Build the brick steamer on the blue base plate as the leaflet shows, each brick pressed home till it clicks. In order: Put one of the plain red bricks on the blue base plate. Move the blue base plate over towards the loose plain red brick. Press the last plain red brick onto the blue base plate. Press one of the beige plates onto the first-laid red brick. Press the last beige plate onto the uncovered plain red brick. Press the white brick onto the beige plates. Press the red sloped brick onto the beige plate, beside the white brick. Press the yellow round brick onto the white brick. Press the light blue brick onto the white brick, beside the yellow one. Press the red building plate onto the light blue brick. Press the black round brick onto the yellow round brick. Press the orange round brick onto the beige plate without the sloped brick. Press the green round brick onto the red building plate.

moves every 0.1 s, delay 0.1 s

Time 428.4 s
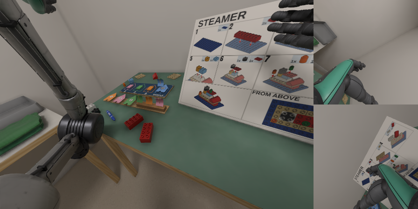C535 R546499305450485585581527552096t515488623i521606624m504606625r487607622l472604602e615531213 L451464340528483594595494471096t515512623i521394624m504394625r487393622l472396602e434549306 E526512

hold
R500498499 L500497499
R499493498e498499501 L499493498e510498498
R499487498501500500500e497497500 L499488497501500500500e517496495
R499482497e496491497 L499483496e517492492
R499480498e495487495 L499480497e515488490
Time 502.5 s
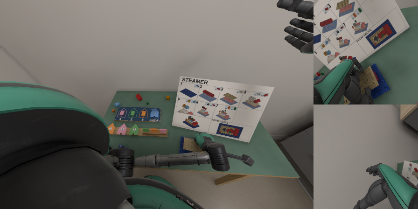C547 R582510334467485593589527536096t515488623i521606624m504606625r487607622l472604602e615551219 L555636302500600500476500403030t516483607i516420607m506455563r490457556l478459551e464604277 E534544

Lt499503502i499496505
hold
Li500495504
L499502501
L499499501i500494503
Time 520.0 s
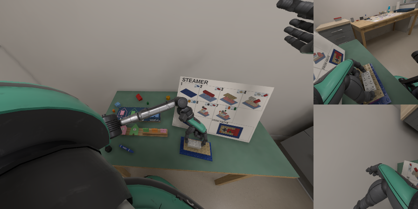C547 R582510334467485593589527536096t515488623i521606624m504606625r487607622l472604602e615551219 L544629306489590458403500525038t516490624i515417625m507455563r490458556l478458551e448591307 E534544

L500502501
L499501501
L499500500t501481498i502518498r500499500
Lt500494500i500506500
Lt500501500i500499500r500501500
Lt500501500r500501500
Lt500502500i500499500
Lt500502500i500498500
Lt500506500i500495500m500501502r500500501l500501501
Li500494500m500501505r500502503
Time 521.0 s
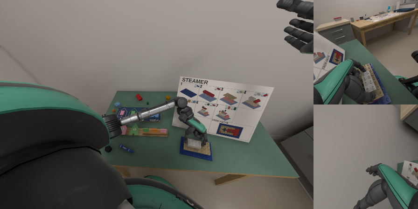C547 R582510334467485593589527536096t515488623i521606624m504606625r487607622l472604602e615551219 L544629306489590458403500525043t516493624i515414625m507455563r490458556l478458551e448591307 E534544

Lt499504500i500496500m500502507r500501506l501502505
Lm500501507l501501504
L500498500501500499500m500500506r500500503l501502504
L500493499507500498500r500500502l500500504
L500488498513500497500r500500502l500500504
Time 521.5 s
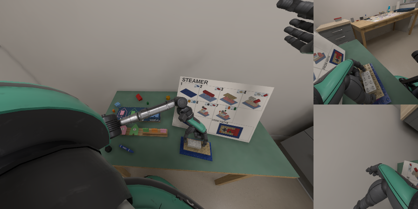C547 R582510334467485593589527536096t515488623i521606624m504606625r487607622l472604602e615551219 L544629306490591459403500525050t515498624i515409625m507457573r490460562l479461556e447591307 E534544

L505486496516500496500m500500501r500500502l500500502
L512488494517500496500r500500502l501500501
L522494491517500496500r500500502
L528500489515500496500
L520504492510500497500
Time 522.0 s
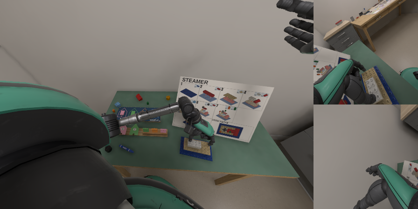C547 R582510334467485593589527536096t515488623i521606624m504606625r487607622l472604602e615551219 L551624304497599488403500525050t515498624i515409625m506457574r490460566l479461559e447591308 E534544

L507506497
L500507500
L498508501
L498510500
L499512500
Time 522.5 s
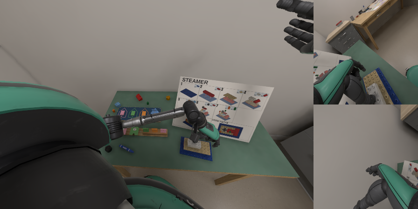C547 R582510334467485593589527536096t515488623i521606624m504606625r487607622l472604602e615552219 L555626304498600494403500525051t514499624i515409625m506457574r490460566l479461559e451592307 E534544

L499515500t502498501
L497517500t502496501
L496519501t502494501
L496521501t502493501
Lt502492501
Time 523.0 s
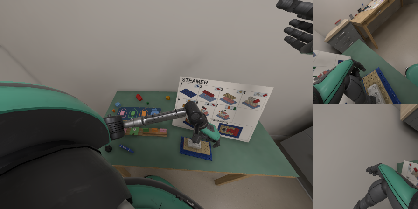C547 R582510334467485593589527536096t515488623i521606624m504606625r487607622l472604602e615552219 L556627304496600496403498524054t515502624i515409625m506457574r490460566l479461559e452592307 E534544

L495518501t502491501
L495504501t502490501
L496490501t502490501
L498488500t502492501
L499492499t500501500
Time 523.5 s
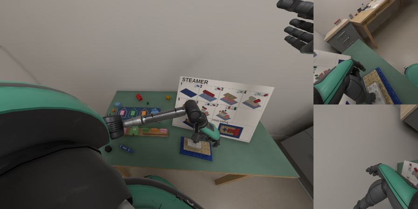C547 R582510334467485593589527536096t515488623i521606624m504606625r487607622l472604602e615551218 L554625303497600495403498525045t516493625i515409625m506457574r490460566l479461559e451591307 E534544

Lt499505500
hold
L500498501t499505500i500498500
L497489503500498500500t499505500i500496500
L492478506500496500500i500497500
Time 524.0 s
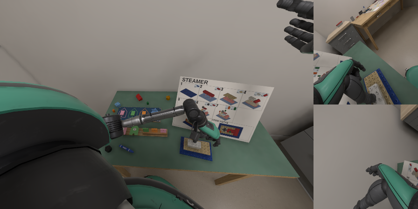C547 R582510334467485593589527536096t515488623i521606624m504606625r487607622l472604602e615551219 L554623303498600493403500524051t515498625i515408625m506457574r490460566l479461559e450591307 E534544

L481473514501491501500
L471474521502485501500e474494502
L465478525503482502500
L464482525502481502500
L464485526502481502500
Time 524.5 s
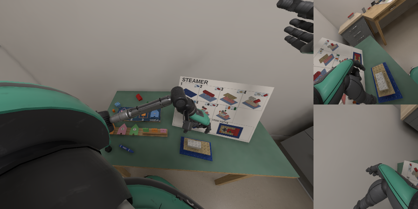C547 R582510334466485593589527536096t515488623i521606624m504606625r487607622l472604602e615551219 L541610313498600496400498501055t515501625i515405625m506457574r490460566l479461559e440588309 E534544

L465487527502481503500
L465489528502481503500
L465491528502481503500
L466493528502481503500
L466494528501481503500
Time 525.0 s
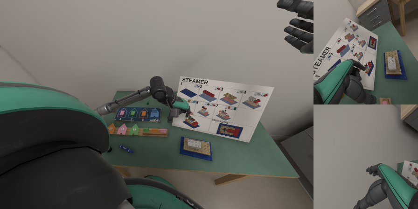C547 R582510334466485593589527536096t515488623i521606624m504606625r487607622l472604602e615551219 L522604328495600498406495466055t515501625i515405625m506457574r490460566l479461559e423581308 E534544

L467496529501482502500
L467498529502482502500
L467500530502481503500
L467502530501481503500e486491493
L468504531501481503500
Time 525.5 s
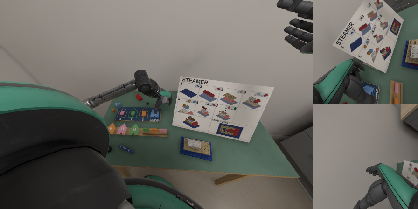C547 R582510334466485593589527536096t515488623i521606624m504606625r487607622l472604602e615551219 L504603344492600498424493435055t515501625i515405625m506457574r490460566l479461559e410572306 E534544

L468506531501481503500
L469507531501481503500
L471508531501481502500
L473509531501481502500
L475509530501481503500
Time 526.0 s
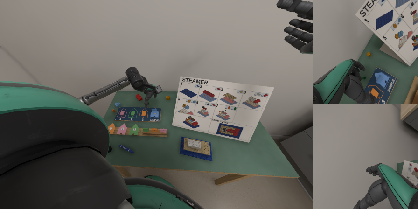C547 R582510334467485593589527536096t515488623i521606624m504606625r487607622l472604602e615551219 L488607361490599496452491413055t515501625i515405625m506457574r490460566l479461559e406570303 E534544

L477509530502481503500
L478510530502481503500
L480511529502481503500
L482510529502482504500
L484510529502482504500
